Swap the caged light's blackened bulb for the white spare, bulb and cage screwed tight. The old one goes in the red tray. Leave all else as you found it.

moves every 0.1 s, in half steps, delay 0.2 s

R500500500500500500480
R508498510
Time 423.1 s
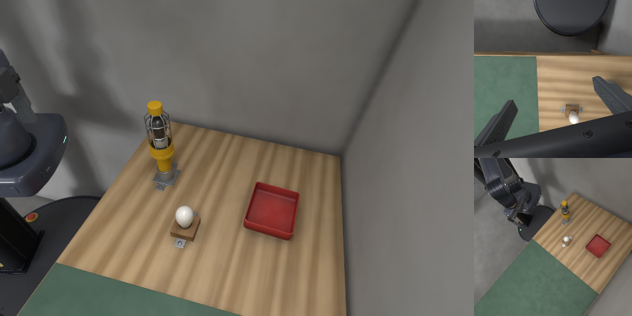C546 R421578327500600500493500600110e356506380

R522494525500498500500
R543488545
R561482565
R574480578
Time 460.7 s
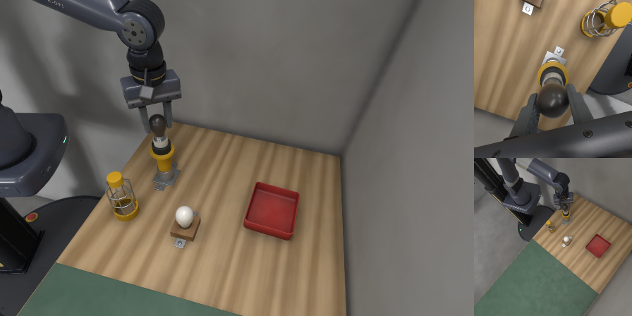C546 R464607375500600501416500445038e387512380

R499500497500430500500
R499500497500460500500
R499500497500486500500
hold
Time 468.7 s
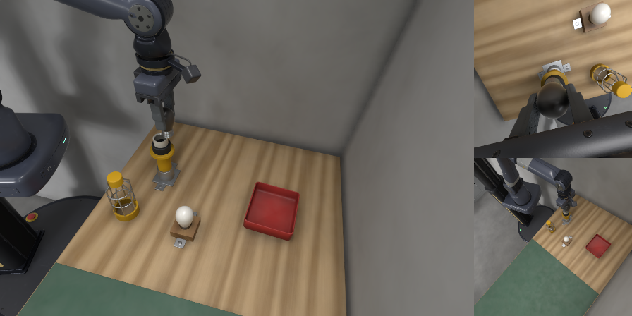C546 R472600372503600499474500403038e390514379

R612536456492506471500
R612538456492506471500
R612540456491506473500
R610542455489504472500
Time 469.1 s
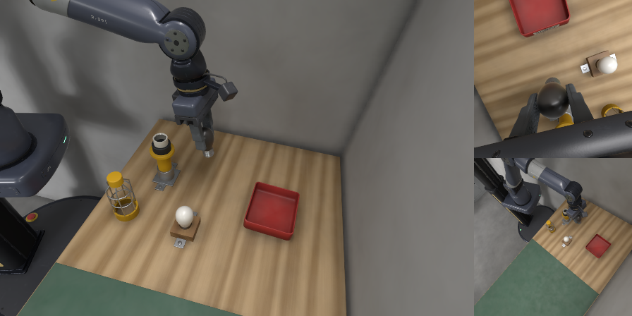C546 R498608362521597493469500405038e408525376

R609544456489504472500
R606544457491504473500
R599544460490504475500
R590542464492504479500
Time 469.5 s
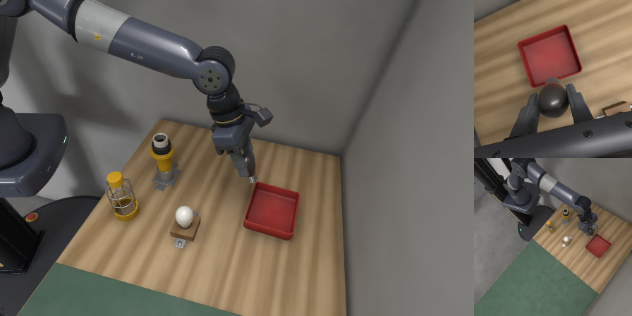C546 R520617354537592486465500406038e418534373

R565534474495502485500
R541528483
R519512493
R505504499499500497500
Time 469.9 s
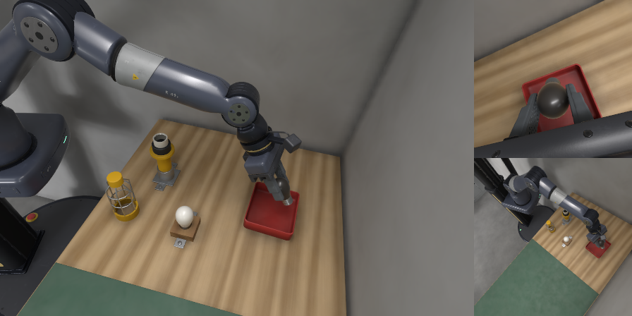C546 R539626346549585480463500407038e430550370

hold
hold
hold
hold
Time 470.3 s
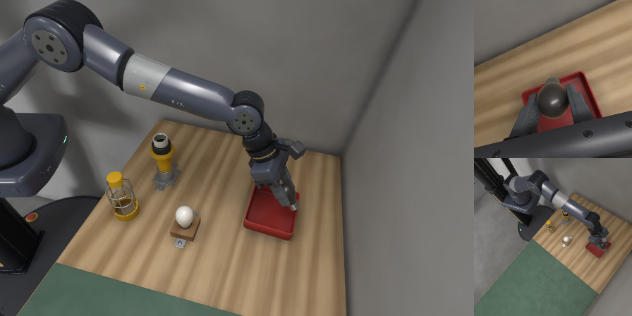C546 R542628345551584480463500407038e432553370

hold
R499496502
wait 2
R498498499
hold
R496508500500500500507
R494526499
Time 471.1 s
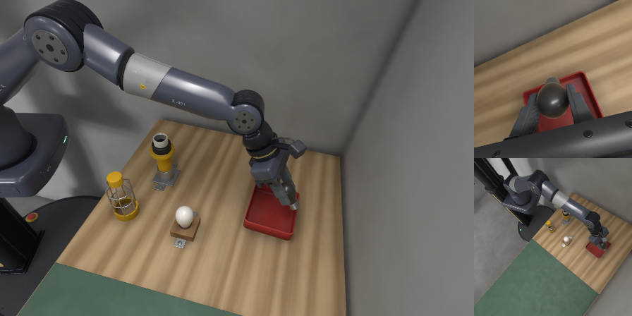C546 R542628346551584480463500407038e432553370

R494540499
R496546500
R493540503
R490530505
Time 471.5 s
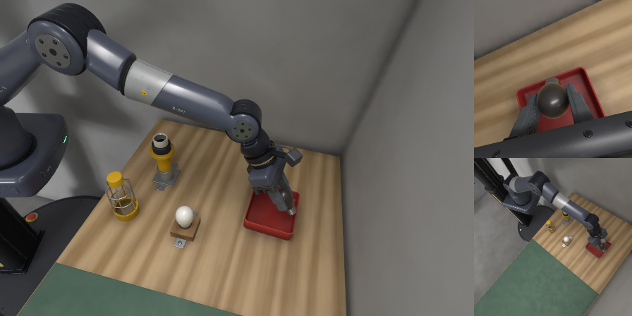C546 R541634345551584480463500407038e432555370

R484518507
R479514508
R476516509
R479518508
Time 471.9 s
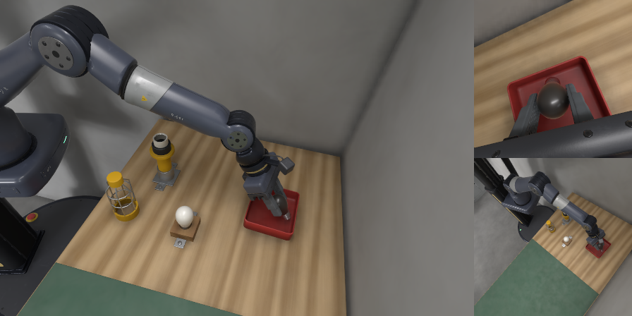C546 R539641346551584480463500407039e433556370

R482520506
R485522505502500501507
R488518504
hold
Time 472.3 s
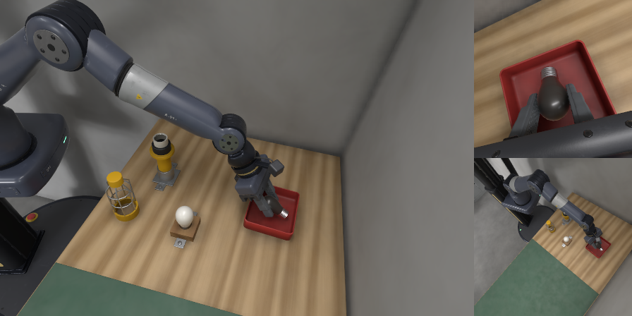C546 R535645348551584480463500407039e432553371

hold
hold
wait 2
R498498499500500500519
hold
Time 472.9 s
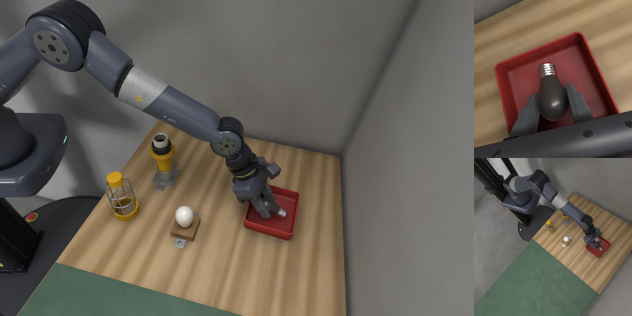C546 R534647348551584480463500407038e432553371

hold
hold
hold
hold
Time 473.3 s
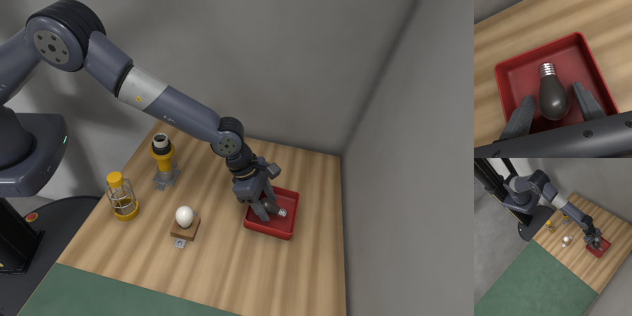C546 R534647348550584480463500407057e432553371

hold
hold
hold
R500478500
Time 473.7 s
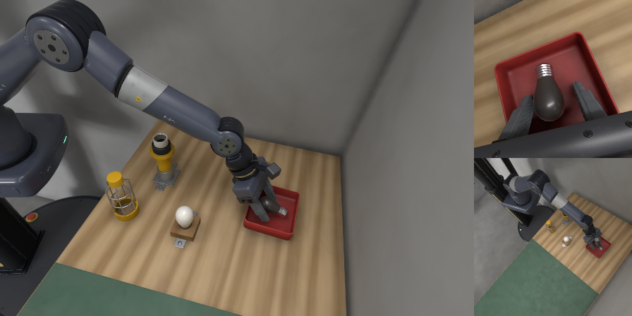C546 R534647348550584480463500407057e432553371

R498456499500500500508
R496444500501502503500
R485444498504502509500
R463452491507504519500
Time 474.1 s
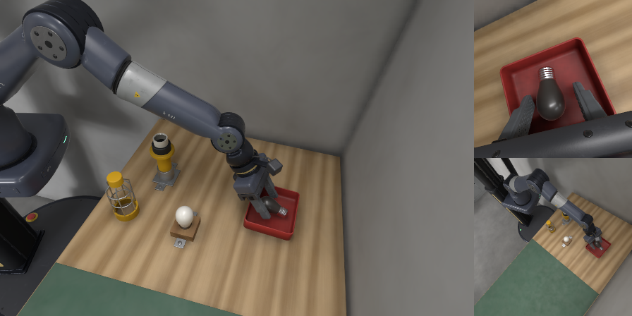C546 R534642348551584480463500407061e431551371

R436458482511508528500
R408460474515512533500
R388462469517514534500
R378466470519516535500
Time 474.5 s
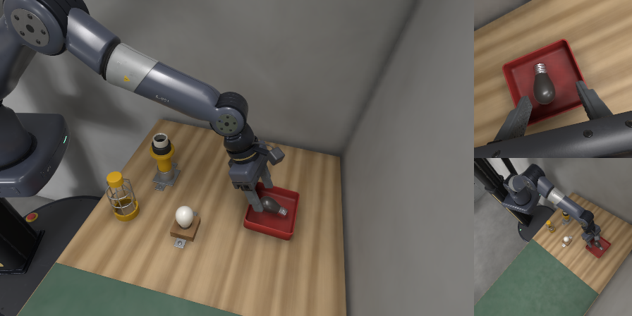C546 R526632346538591483460500408065e426545370

R376472469520516533500
R383478468517516529500
R393482472515516526500
R419492479508512517500
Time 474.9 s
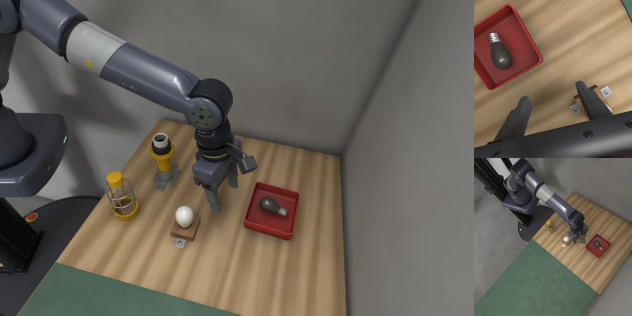C546 R498624339511599494448501414065e415533363

R447502487505506508500
R474504493502504504500
hold
hold
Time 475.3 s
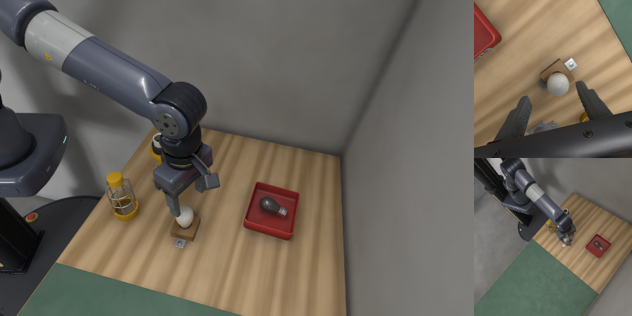C546 R484623335501600500443500418065e410530361

hold
R495518501500500500497
R492540502
R495558501
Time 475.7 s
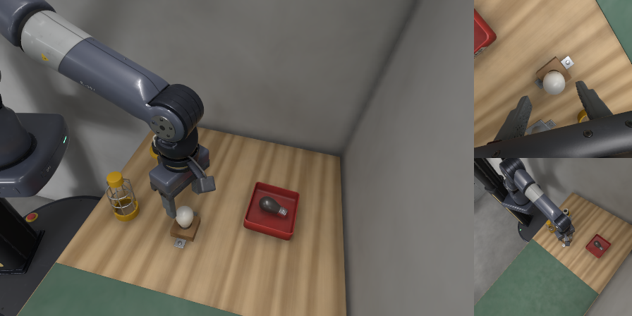C546 R483623334500600500442500419065e410530361

R497564501
R498552499
R498534499
R498516499
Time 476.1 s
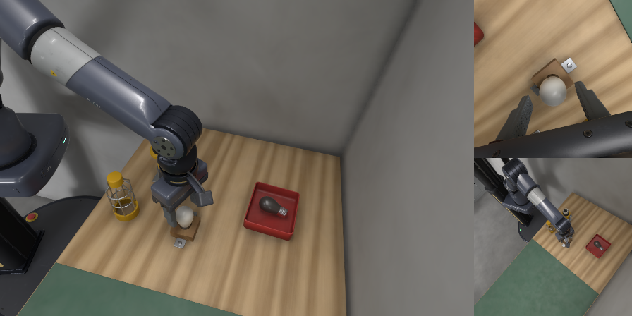C546 R482636335500600500442500419062e414534360

hold
hold
R499498502500500500495
hold
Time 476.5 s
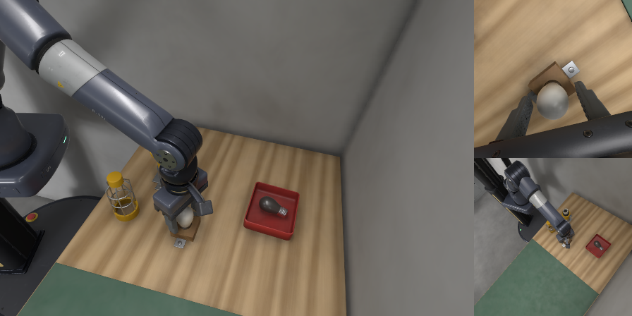C546 R482639334500600500442500419062e415535359

R497498501500500500495
R498498499500500500495
hold
R498498499500500500495
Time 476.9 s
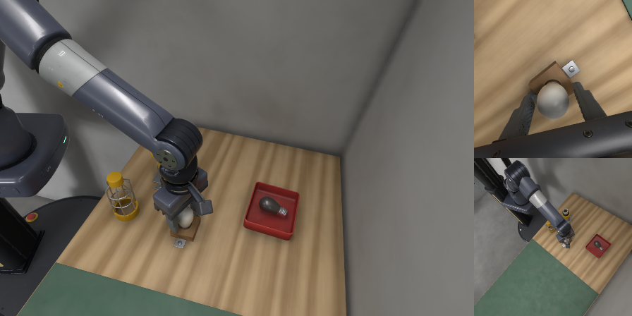C546 R482639335500600500442500419053e415535359

R497498501
R499498502498500499495
hold
R498498499500500500495
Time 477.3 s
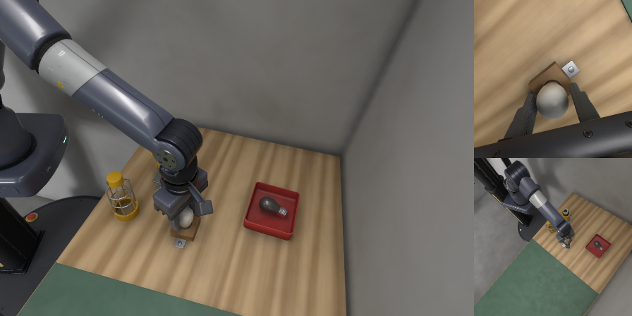C546 R482639335500600500442500419042e415535359

hold
R497500501500500500495
hold
R499500502500500500495
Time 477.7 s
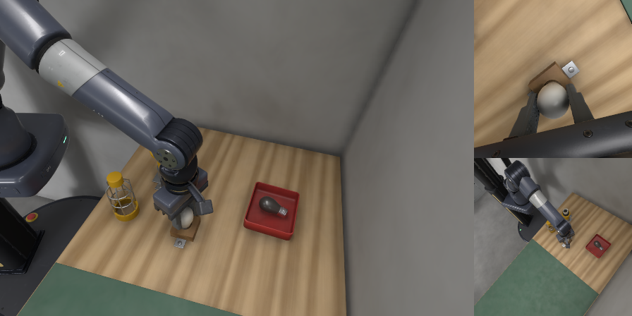C546 R482639334500600500442500419039e415535359

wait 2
R498484499
R497466501
R497444505501498498500
R493426512501496498500
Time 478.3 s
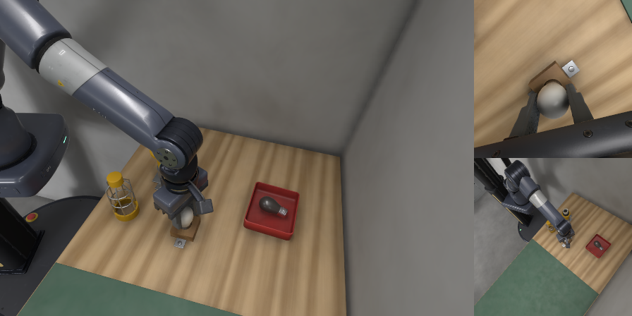C546 R482638335500600500442499419038e415534360

R485412528500492500500
R477408549500488500500
R469414570500482500500
R460422581501478503500
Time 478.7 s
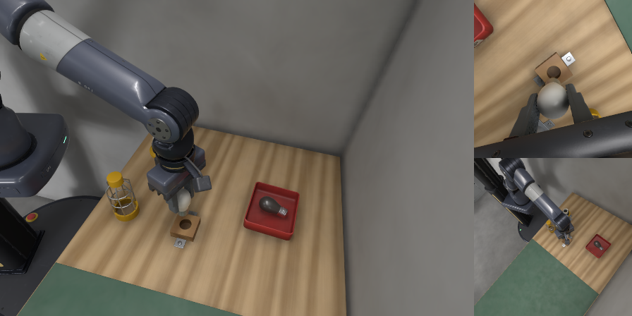C546 R481623338500600500444500417038e408527363

R456432591501476503500
R457444593502476501500
R457456593500476500500
R459468585500476500500
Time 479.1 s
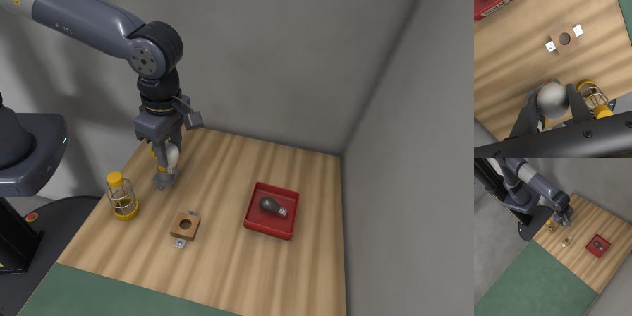C546 R473606355500600500458500409038e395517373

R468484565502482501500
R480496540502490501500
R491502518502494501500
R497500505
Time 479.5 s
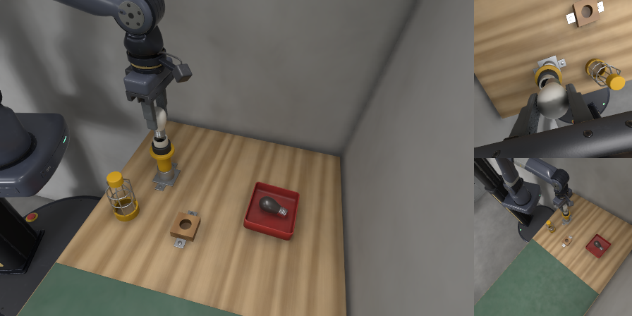C546 R464599374500600500474500403038e384511381

hold
hold
R499514497
R499526497
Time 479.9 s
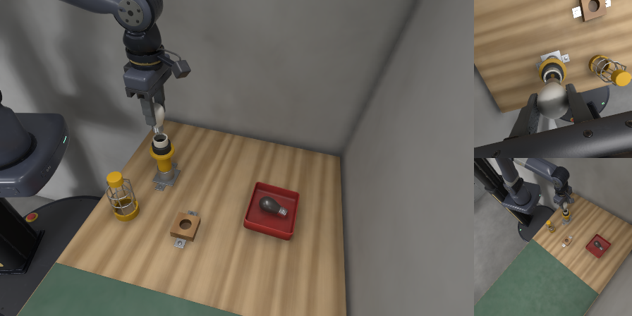C546 R463599375500600500476500403038e384511381

R501526498
R500520500
R498518499
R498516499
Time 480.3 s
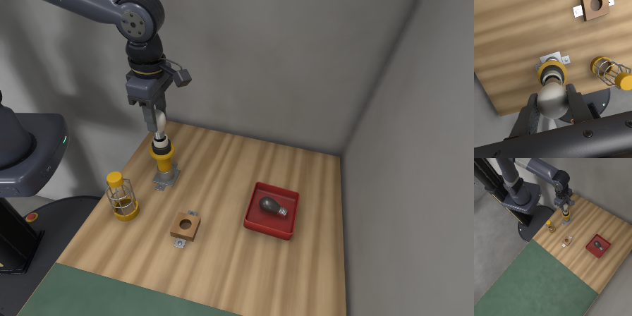C546 R464604375499600500476500403038e386512380

hold
hold
R498506499500530500500
R498506499498560499500
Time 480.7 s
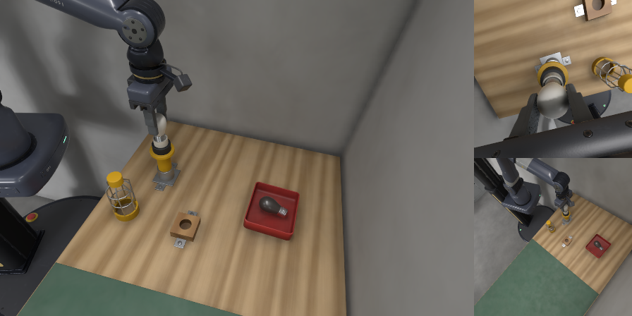C546 R464606375500600500476500403038e387512380

R498506499498584499500
R498506499500602500500
R498506499500610500500
R498504499500612500500
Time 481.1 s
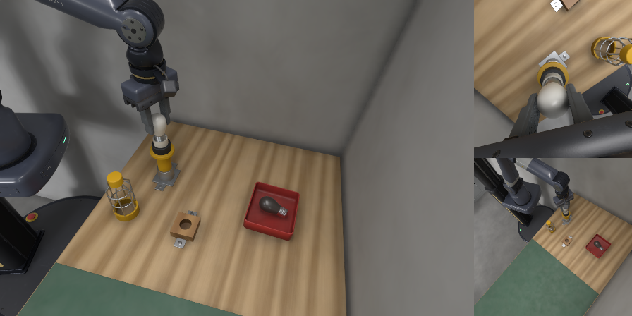C546 R464606375500600500433500426038e386512381

R498504499500612500500
R498504499500612500500
R498504499500610500500
R498504499500610500500
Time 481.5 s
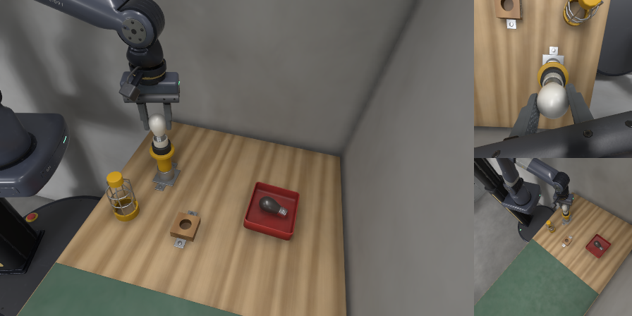C546 R464606375500600500400500500038e386512380

R498504499500612500500
R498504499500612500500
R498504499498612499500
R498504499498612499500
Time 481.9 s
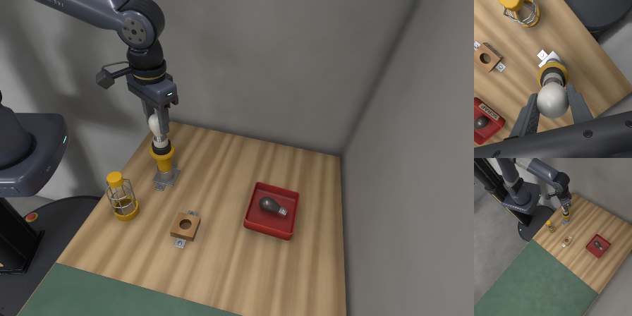C546 R464606375500600500432500574038e387512380

R498504499500612500500
R498504499500610500500
R498502499498610499500
R498502499498612499500
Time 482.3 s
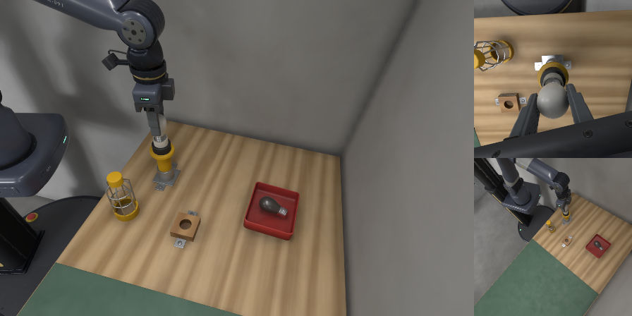C546 R464606375500600500520500598038e387512380

R498502499500612500500
R498502499500610500500
R498502499500610500500
R498502499500612500500
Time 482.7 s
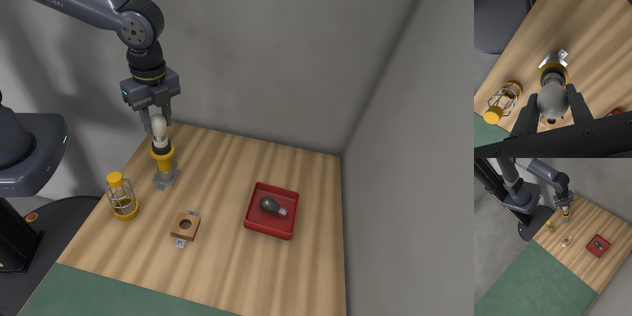C546 R464606375500600500580500560038e386512380

R498502499500612500500
R498502499500610500500
R498502499500610500500
R498502499500610500500
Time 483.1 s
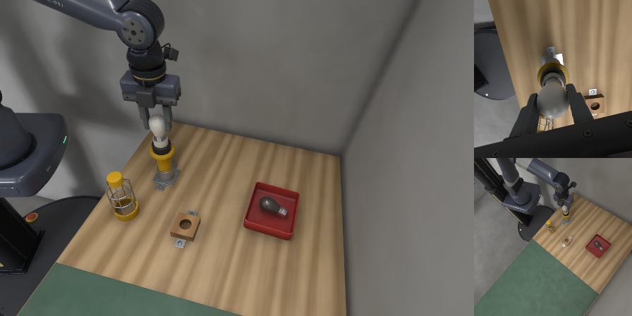C546 R464607375500600500596500471038e386512380

R498502499500610500500
R498502499500608500500
R498500499500594500500
R498500499500574500500
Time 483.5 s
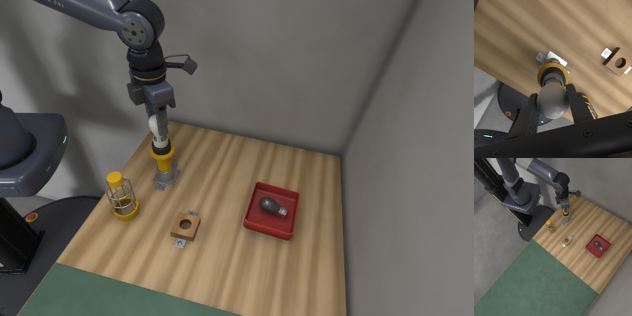C546 R464607375500600500553500415038e387512380

R498500499500540500500
R498500499500514500500
hold
hold
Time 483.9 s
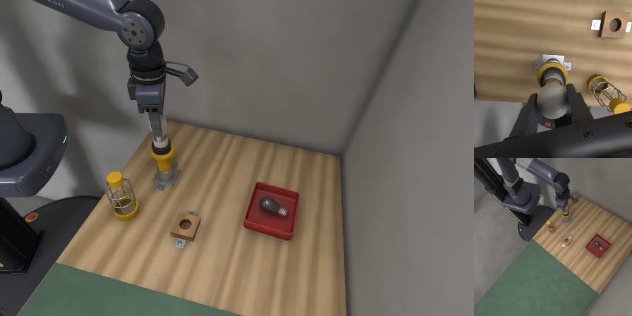C546 R464607375500600500510500401038e387512380

R498500499500500500511
hold
R498500499
hold
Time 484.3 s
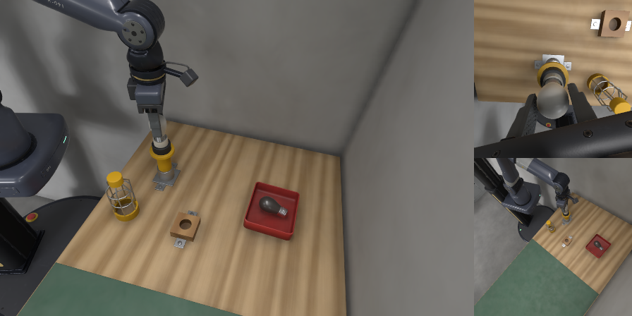C546 R464607375500600500510500401049e387512380

R498498499500484500500
R498498499500458500500
R498500499500430500500
R500500500500406500500
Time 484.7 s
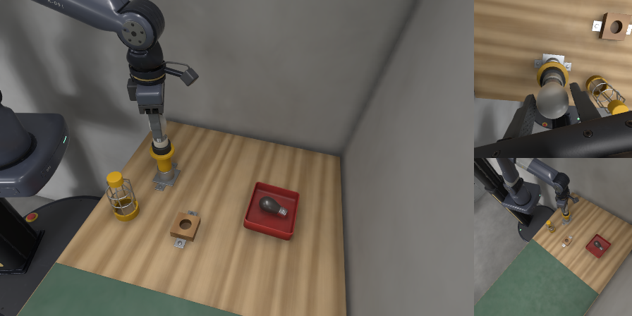C546 R464607375500600500519500402049e387512380

R500498500500394500500
R498498499500390500500
R497498501500390500500
R498500499500390500500
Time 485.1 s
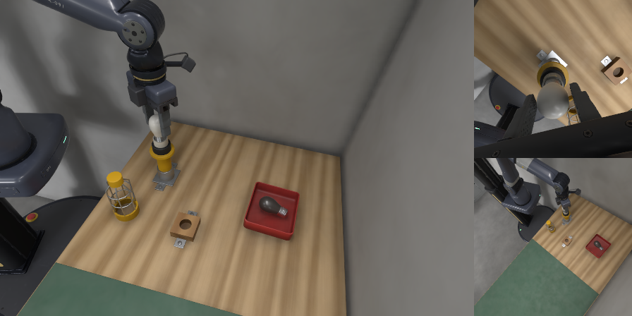C546 R464607375500600500579500439049e387512380

R498500499500390500500
R498500499500390500500
R500498500500390500500
R500498500502388501500
